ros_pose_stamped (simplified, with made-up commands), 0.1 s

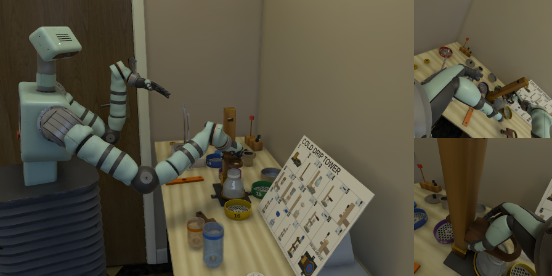R 666 -256 957, 13 53 -84, 97 -23 1, 39, tips 12 4 104, 12 73 105, 5 38 53. L 484 47 1166, 24 -94 -25, -86 -33 40, 81, tips 13 10 103, 18 -89 104, 3 -90 105. Base. Camera -35 -1525 1570, 40 85 -35, 91 -42 0
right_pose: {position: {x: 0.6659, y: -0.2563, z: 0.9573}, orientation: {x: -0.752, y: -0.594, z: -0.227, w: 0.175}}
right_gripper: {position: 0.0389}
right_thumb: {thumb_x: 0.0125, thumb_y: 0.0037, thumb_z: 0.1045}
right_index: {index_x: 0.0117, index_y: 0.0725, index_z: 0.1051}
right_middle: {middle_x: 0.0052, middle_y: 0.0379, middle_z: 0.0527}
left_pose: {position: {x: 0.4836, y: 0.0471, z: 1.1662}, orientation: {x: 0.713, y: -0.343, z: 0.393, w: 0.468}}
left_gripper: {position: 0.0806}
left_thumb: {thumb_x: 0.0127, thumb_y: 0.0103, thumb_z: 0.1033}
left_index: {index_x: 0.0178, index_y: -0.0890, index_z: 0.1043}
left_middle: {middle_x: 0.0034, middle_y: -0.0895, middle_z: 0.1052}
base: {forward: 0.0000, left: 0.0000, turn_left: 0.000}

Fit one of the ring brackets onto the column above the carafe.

right_pose: {position: {x: 0.6670, y: -0.2506, z: 0.9573}, orientation: {x: -0.752, y: -0.594, z: -0.227, w: 0.176}}
right_gripper: {position: 0.0235}
right_thumb: {thumb_x: 0.0128, thumb_y: 0.0217, thumb_z: 0.1035}
right_index: {index_x: 0.0134, index_y: 0.0548, index_z: 0.1034}
right_middle: {middle_x: 0.0052, middle_y: 0.0379, middle_z: 0.0526}
left_pose: {position: {x: 0.4834, y: 0.0468, z: 1.1662}, orientation: {x: 0.713, y: -0.343, z: 0.393, w: 0.468}}
base: {forward: -0.0001, left: 0.0001, turn_left: 0.000}
